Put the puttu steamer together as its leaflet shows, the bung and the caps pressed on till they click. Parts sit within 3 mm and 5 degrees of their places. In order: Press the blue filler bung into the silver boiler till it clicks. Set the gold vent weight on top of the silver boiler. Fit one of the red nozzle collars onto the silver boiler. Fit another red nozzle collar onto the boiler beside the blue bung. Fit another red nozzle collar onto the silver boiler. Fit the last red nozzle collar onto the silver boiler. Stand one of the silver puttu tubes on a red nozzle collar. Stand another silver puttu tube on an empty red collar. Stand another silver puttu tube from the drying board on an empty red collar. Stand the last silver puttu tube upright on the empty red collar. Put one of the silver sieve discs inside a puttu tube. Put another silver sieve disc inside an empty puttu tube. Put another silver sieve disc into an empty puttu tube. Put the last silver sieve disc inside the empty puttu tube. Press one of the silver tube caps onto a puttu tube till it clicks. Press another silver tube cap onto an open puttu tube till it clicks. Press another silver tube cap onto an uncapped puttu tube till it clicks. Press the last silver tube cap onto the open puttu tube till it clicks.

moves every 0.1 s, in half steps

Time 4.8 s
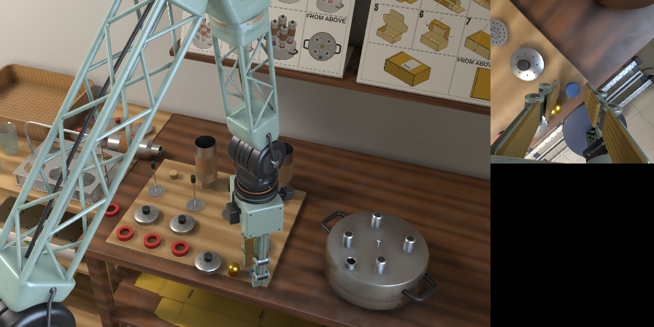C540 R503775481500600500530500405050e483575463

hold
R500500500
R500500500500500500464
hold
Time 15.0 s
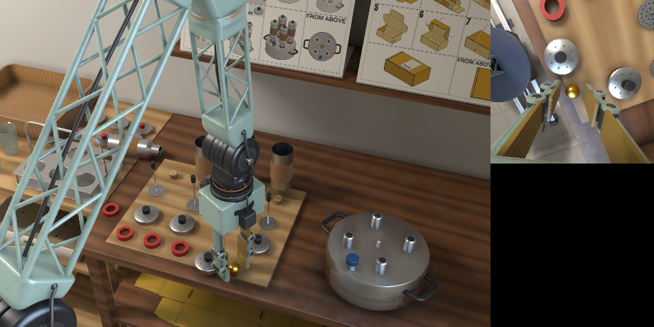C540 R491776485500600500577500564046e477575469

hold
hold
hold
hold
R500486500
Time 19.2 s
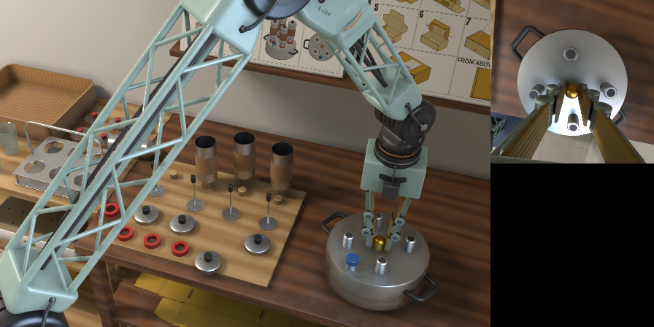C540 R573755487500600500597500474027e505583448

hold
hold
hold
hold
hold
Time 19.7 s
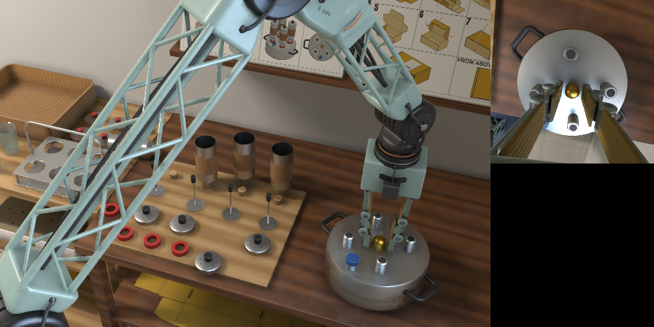C540 R573755487500600500597500474039e505583448

R500492500
R500476500
R499456502
R496440502
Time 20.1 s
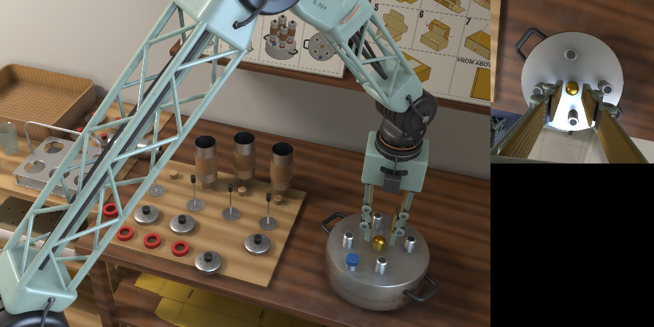C540 R573749487500600500597500474039e503580447

R477440503500498500500
R449454508500494500500
R421474512499490502500
R400490516499486502500
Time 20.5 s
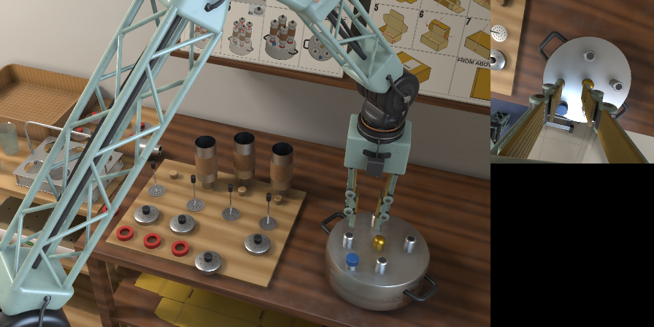C540 R561741489501600500598500479039e492572445

R389502516499484502525
R383510518499484502500
R386516517499484502500
R388520518500482504500
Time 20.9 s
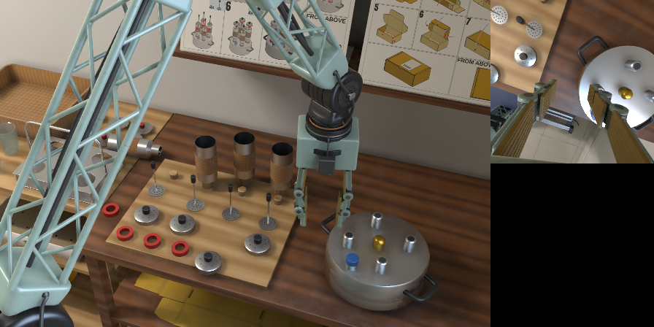C540 R537743492502600500600498491064e480566447

R388522518500482504500
R389526519500484504500
R389528516500484504500
R390530517500484504500
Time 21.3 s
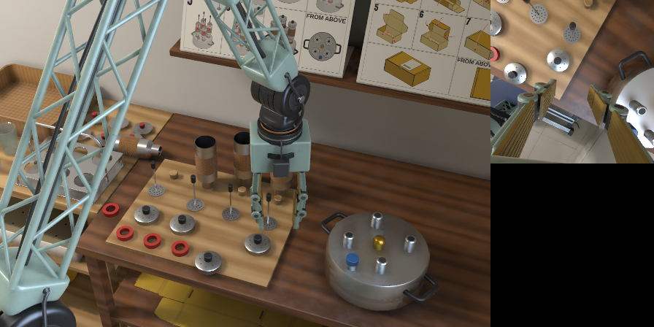C540 R514749495502600499600498503064e470563452

R389530516501484505500
R390530517501484505500
R390530517502484504500
R389530519501484503500
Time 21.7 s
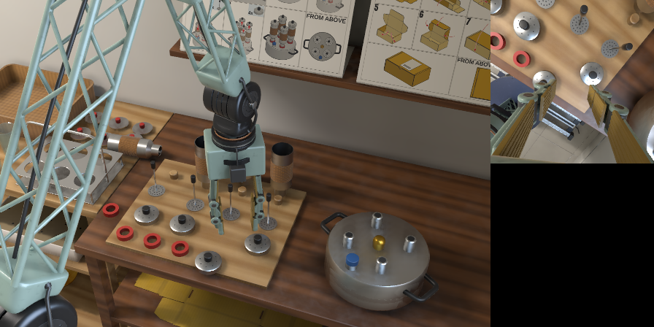C540 R493754499502600500599498513064e461563459

R389530516500484504500
R390532517500484504500
R393536517501484505500
R399544515501484505500
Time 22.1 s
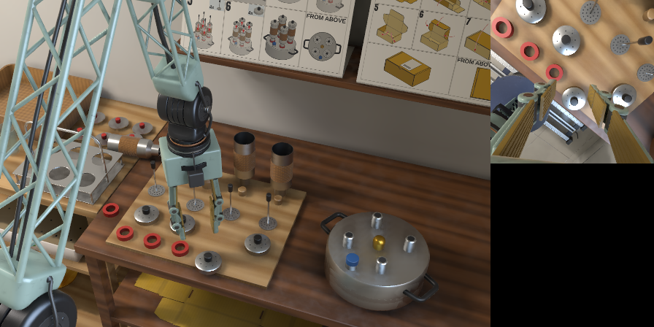C540 R468762502502600500597498526064e450564469

R421546512501488505500
R451542509
R479530504
R495516501
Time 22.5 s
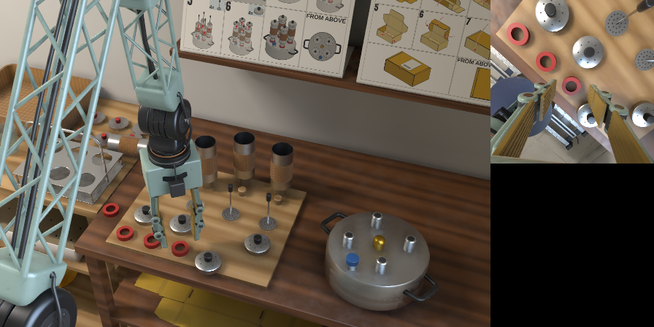C540 R459769504501600500595499530064e447569480

hold
hold
R499500502
hold
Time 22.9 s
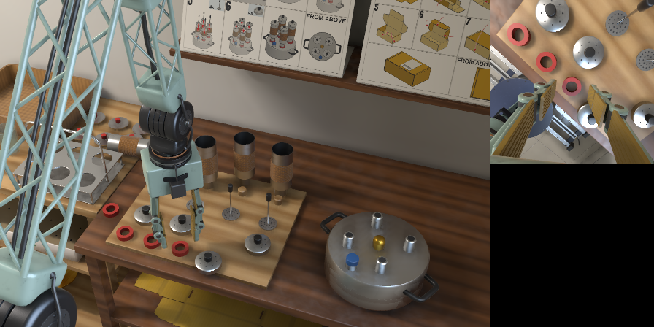C540 R458769504500600500595500530064e448570480

hold
hold
R501518498
R499536497
R498542499
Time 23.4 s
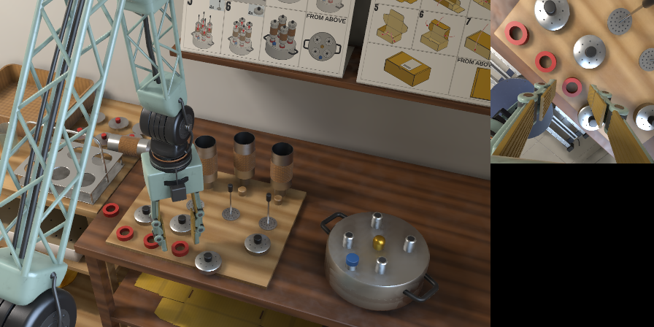C540 R459773503500600500595500530064e450573483

R498530499
R500516500
hold
hold
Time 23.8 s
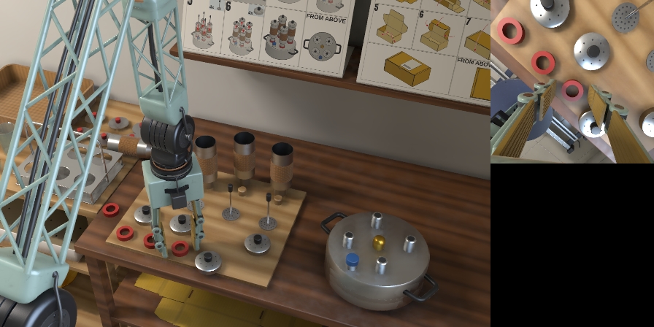C540 R458777503500600500595500530064e451576487

R500500500500500500464
hold
hold
hold
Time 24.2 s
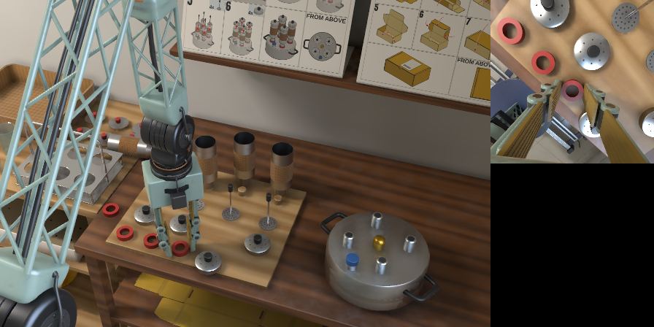C540 R458777503500600500595500530041e451576487

hold
hold
hold
hold
R500484500
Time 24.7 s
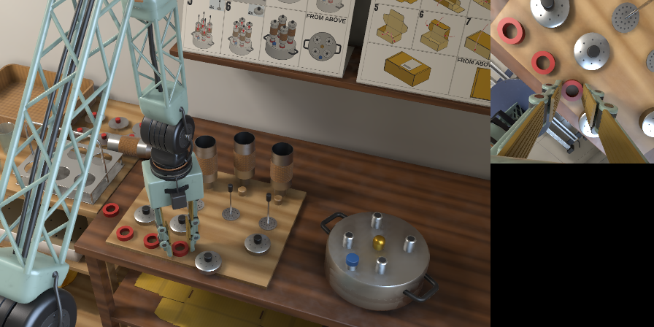C540 R458777503500600500595500530040e451576487

R503466499
R513448498
R527444497
R558444492498506499500
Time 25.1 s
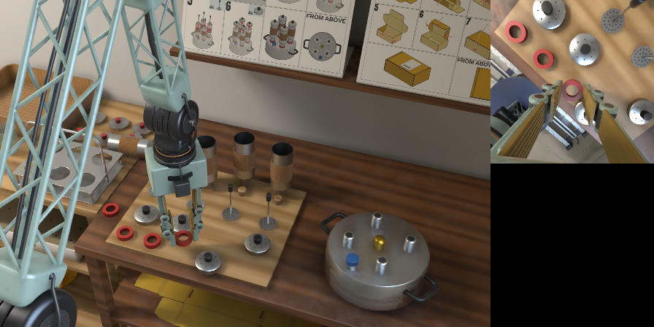C540 R462767503500600500596500530040e449569478

R586450487498512499500
R606458485500516500500
R611466484498516499500
R614470483498514496500
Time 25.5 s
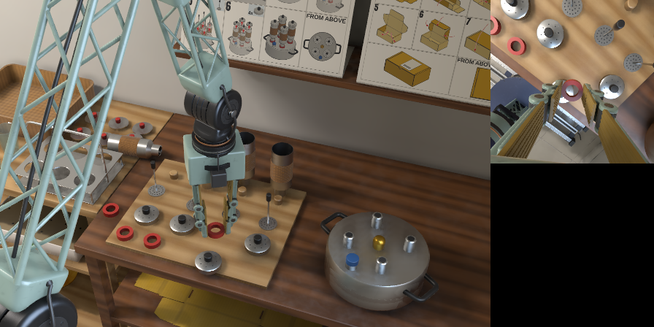C540 R481759500498600501598502521040e458564464

R614470483498514496500
R612470482498514496500
R612470482498514496500
R614472483499514495500
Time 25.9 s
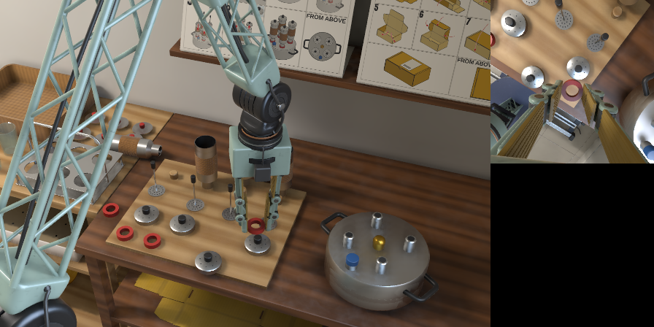C540 R507751497497600501600503509040e467564456

R614472483499514495500
R612472482498514496500
R612470482498516496500
R612472482498516496500
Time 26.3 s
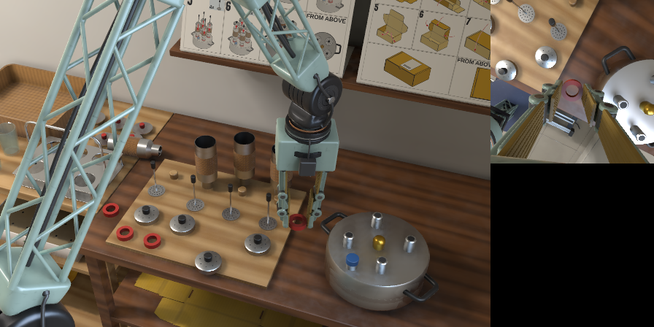C540 R530745493498600501600502499040e476565449

R613472485499514495500
R610480485499512495500
R606488485500510496500
R609498484499512497500
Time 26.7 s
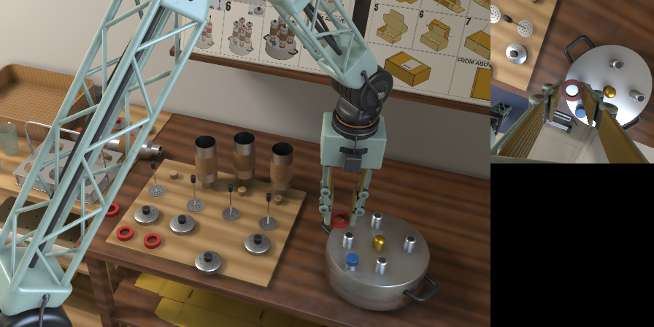C540 R553740490498600501600502491040e486569446

R614498483499514497500
R618502483499516497500
R616504484500516496500
R613514485500516496500
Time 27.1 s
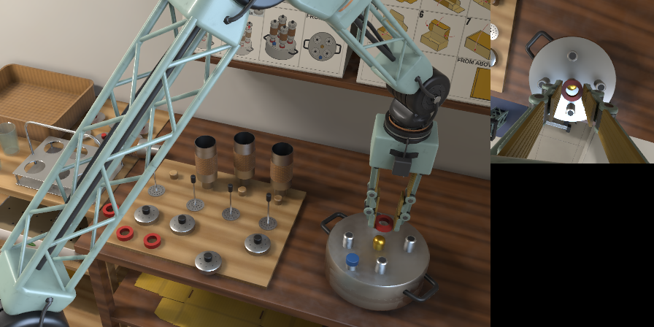C540 R574740487497600501598503481040e499577444

R601520485499514495500
R572528491499510495500
R538530494
R514522499
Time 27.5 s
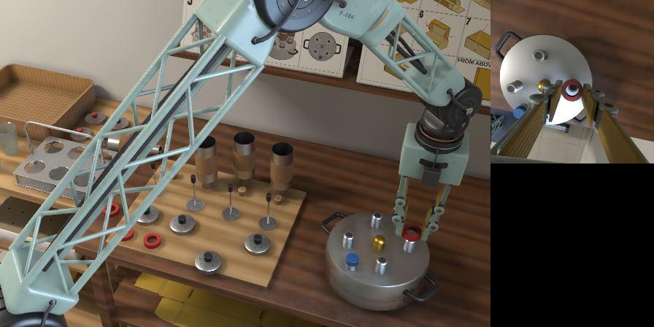C540 R590746485498600500596502474040e510585444

hold
hold
hold
hold
hold
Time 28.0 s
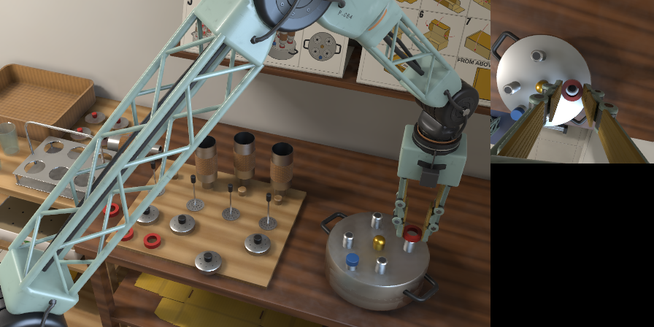C540 R590746485499600500596501474040e510585445

R500510500
R501518498
R501528498
R500530500
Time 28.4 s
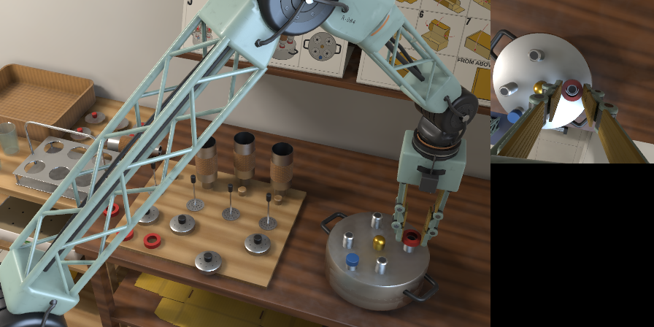C540 R590750485499600500596501474040e511587445

R500532500501498498500
R500528500
R500524500
R500520500
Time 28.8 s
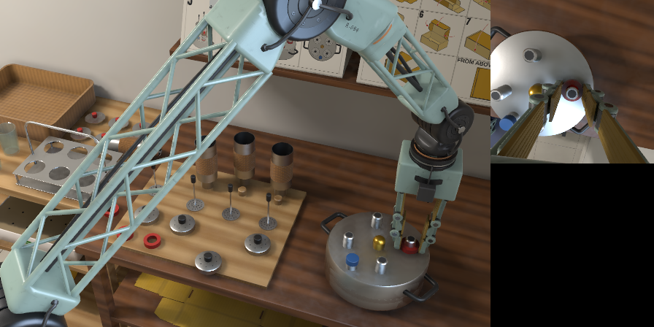C540 R590755485500600500597500475040e514589446

R500512500
hold
hold
R500502500500500500513
hold
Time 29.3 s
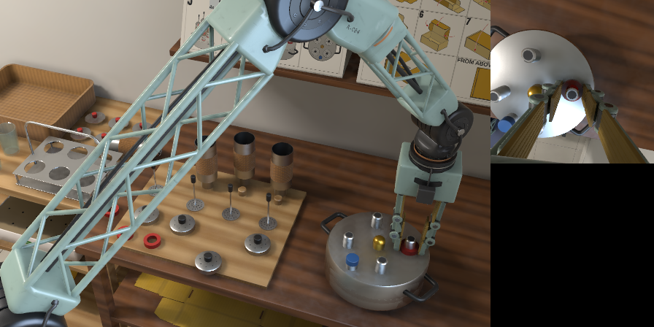C540 R590757485500600500597500475042e514590447

hold
hold
R500490500
R500474500
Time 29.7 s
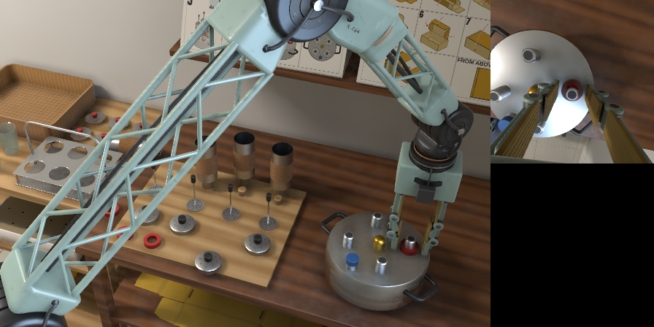C540 R590756485500600500597500475053e514590446

R500454500
R497438501
R484436504
R458448508
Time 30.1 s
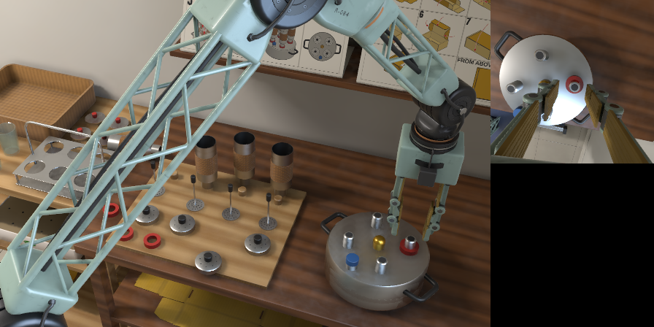C540 R587744485500600501597500474053e508584444

R430470513500502500500
R404484514
R390492517499502502511
R387498520
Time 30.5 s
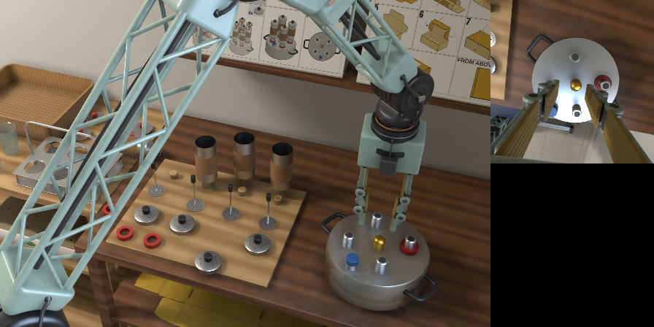C540 R567740489501600501596499473056e496574444

R384504521500502504500
R384508521500502504500
R387508520500502504500
R387512520500502504500
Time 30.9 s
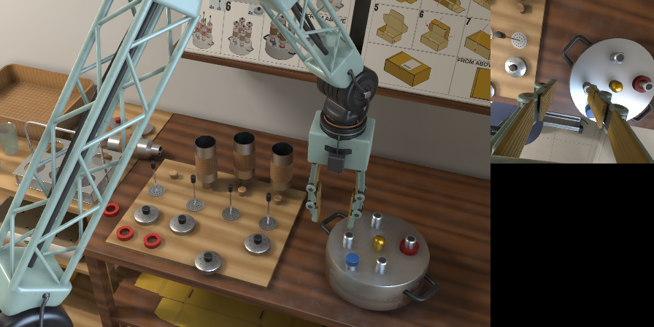C540 R544742493502600500596499472064e483568447

R388514518500502504500
R387518520500502504500
R388520518
R388524518500502504500
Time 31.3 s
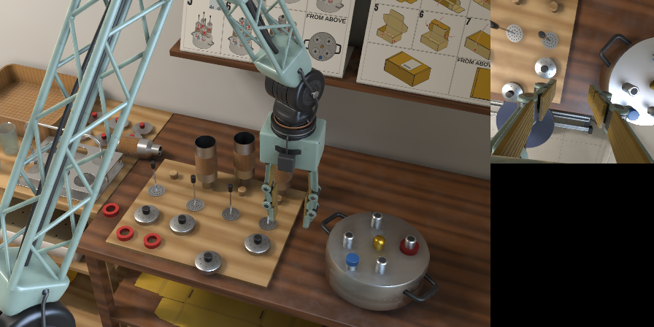C540 R520746496502600500595498470064e472564451

R388526518
R387526520
R388524518501502505500
R389524519
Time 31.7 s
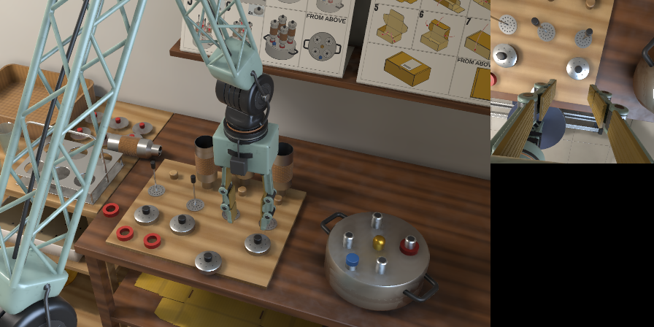C540 R497751500502600500595498469064e462562457

R389524519501502505500
R387526520500502504500
R387526520
R388526521
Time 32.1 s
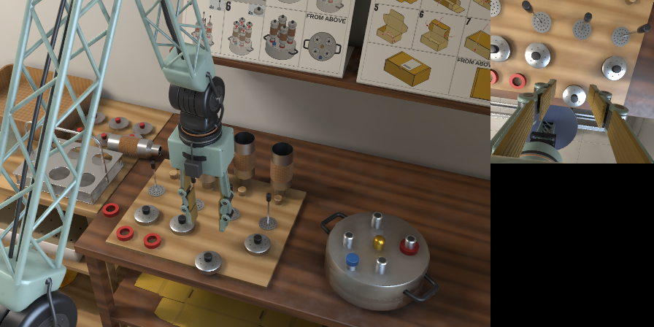C540 R473756504502600499595498468064e451562465

R389526519501502505500
R388528518
R392532518501502505500
R397540519
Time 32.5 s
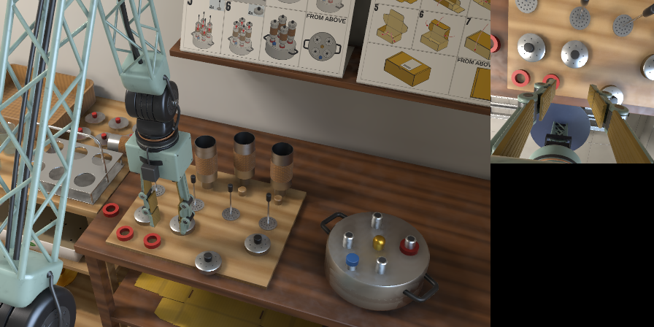C540 R451762508502600500594498466064e439564474

R419542516500502504500
R448540509
R477528503
R493514500
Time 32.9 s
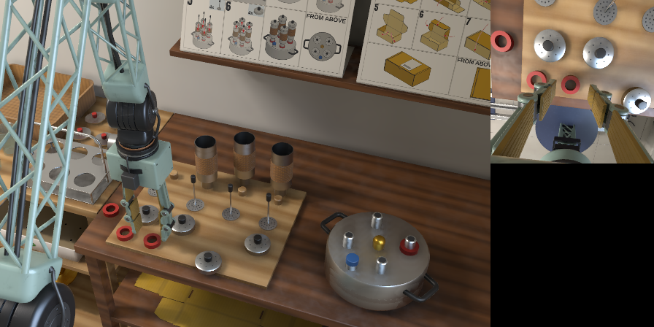C540 R441769509501600499594499466064e433569484

hold
hold
R501502503502500501500
hold
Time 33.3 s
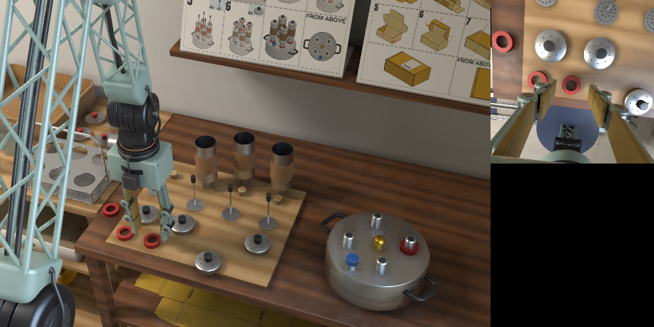C540 R441769509500600500594500466064e434570484

hold
hold
R497518501
R497536501
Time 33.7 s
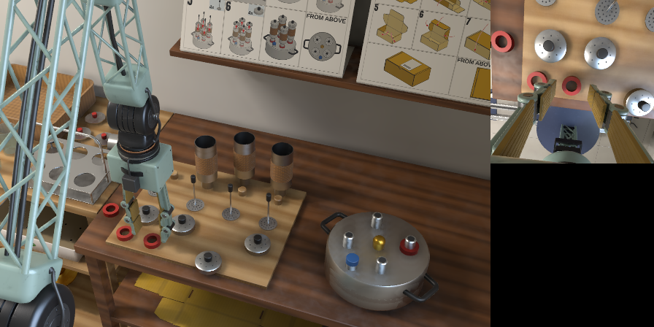C540 R441772509500600500594500466064e435570486

R496542502
R498532499
R500516500
R500506500
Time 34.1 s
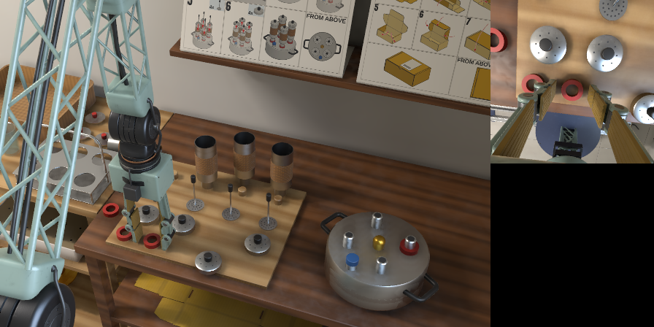C540 R441777509500600500594500466064e436576493

hold
R500500500500500500464
hold
hold
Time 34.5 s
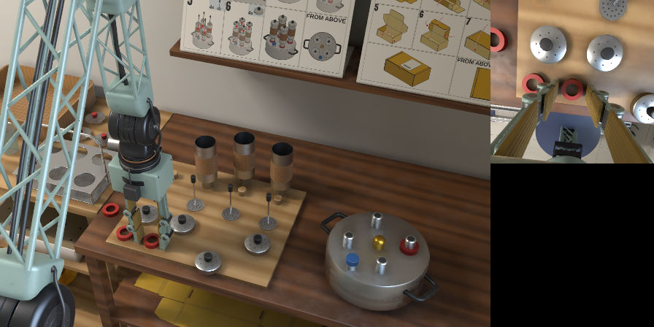C540 R441777509500600500594500466056e436576493

hold
hold
hold
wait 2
R500486500
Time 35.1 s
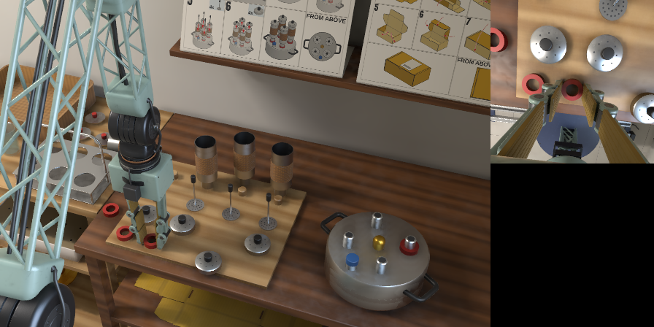C540 R441777509500600500594500466041e436576493

R504468500
R525452493
R549450487500504500500
R577454475499510502500
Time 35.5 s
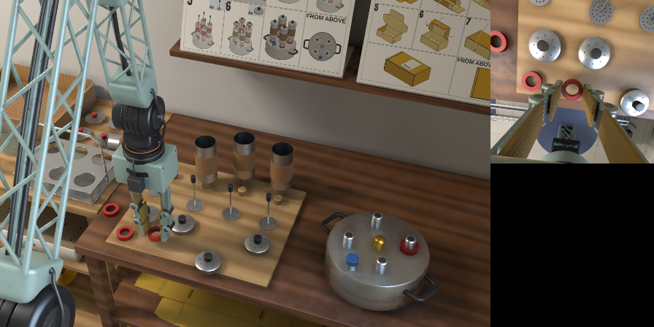C540 R446769508500600501594500465041e438569483

R596460470498516499500
R608468466498518499500
R609472464498516496500
R611474465498514496500
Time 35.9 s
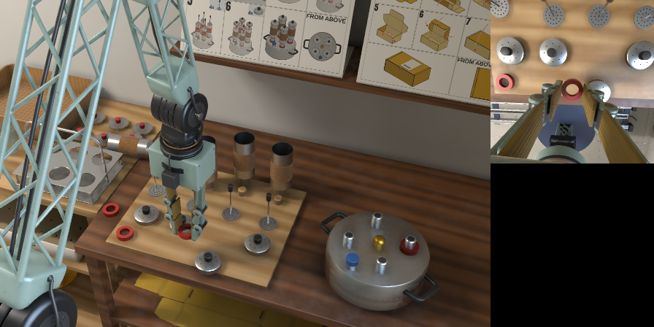C540 R467761502498600501589503455041e451564469

R608474466498514496500
R609476464496516495500
R609476464497516494500
R609474464497514494500
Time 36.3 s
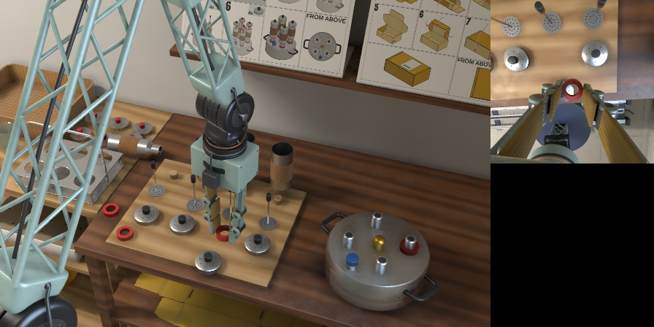C540 R489756495497600501584503445041e462563458

R611474465499514495500
R611474465498514496500
R611476465496514495500
R608474466496516495500
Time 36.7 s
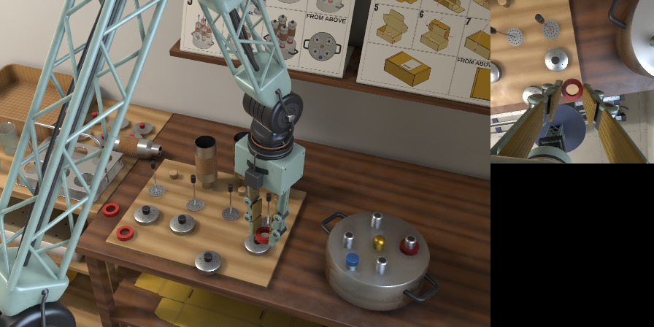C540 R512750488497600502578503437041e471562449

R610474467496516495500
R611474465498516496500
R611476465498518496500
R609478464499514495500
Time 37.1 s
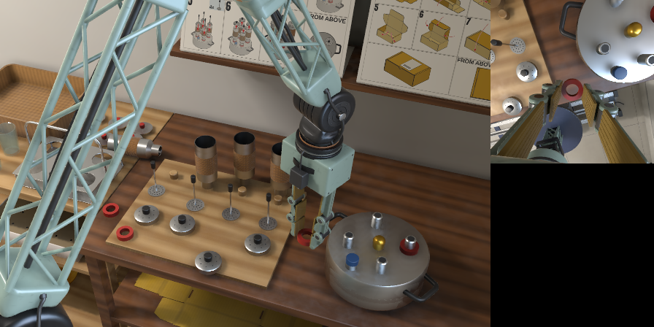C540 R534744481497600502570503428041e480564441

R608482466499510495500
R611488465498512496500
R611494465498516496500
R604504468498516496500
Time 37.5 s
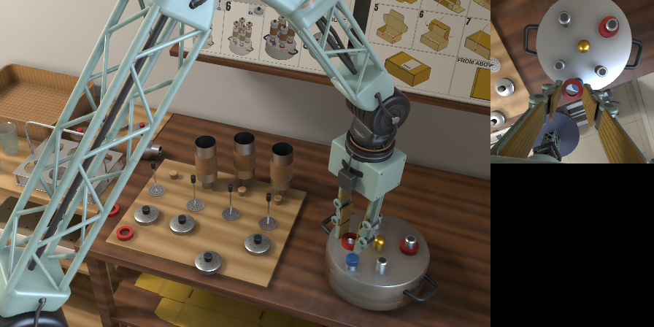C540 R557741474497600502563503422041e490568436

R592514473497514494500
R562524481
R534530490499504495500
R511520497
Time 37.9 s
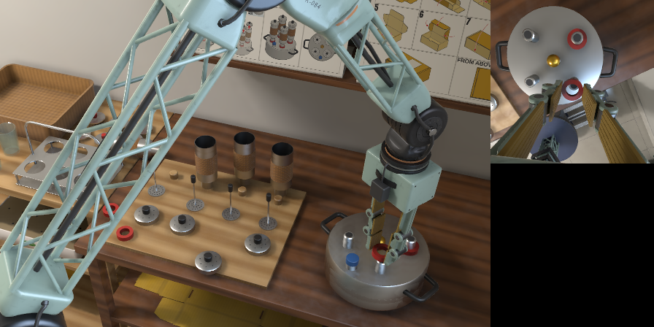C540 R570744470498600501558502418041e499573435

hold
R499500502
hold
hold
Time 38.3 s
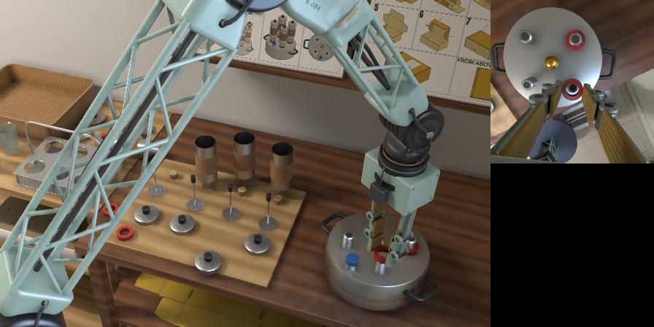C540 R571746470500600501557501418041e499574436

hold
R501508498
R499518497498500499500
R498528499
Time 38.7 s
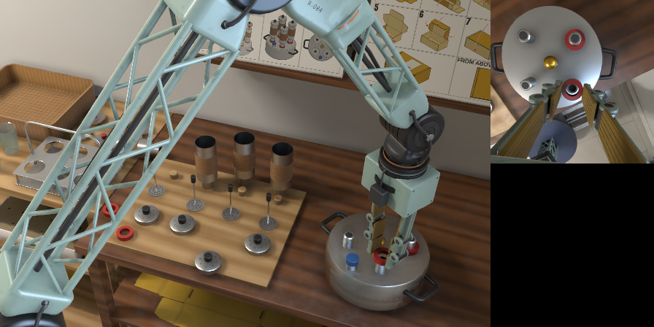C540 R571748469500600501557501418041e500575436

R500530500
R500530500
R500530500
R500524500500500500500
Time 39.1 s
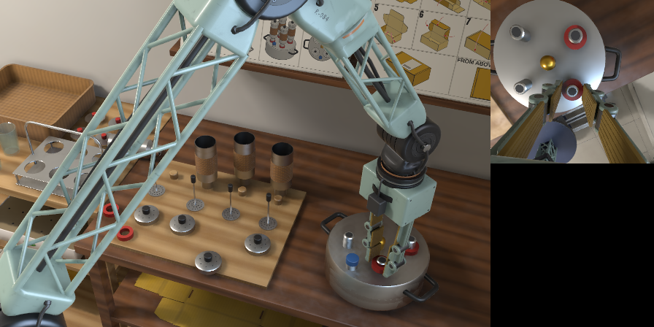C540 R571754469500600500557500418041e504578438

R500518500
R500510500
hold
hold
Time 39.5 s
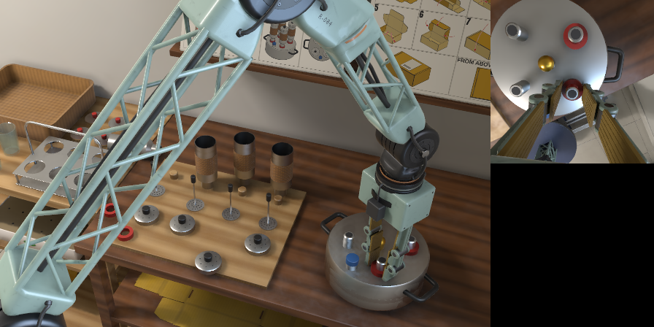C540 R571757469500600500557500418041e505579438

R500500500500500500512
hold
hold
hold
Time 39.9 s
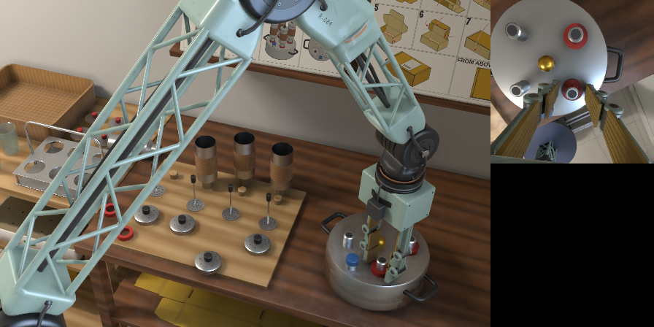C540 R571757469500600500557500418053e505579438

R500498500
R500484500
R500464500
R497442501
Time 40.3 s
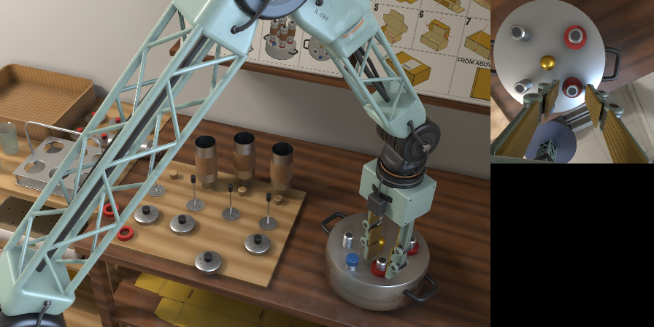C540 R571752469500600500557500418053e503577438

R494434503
R469444510
R443462518
R414484529
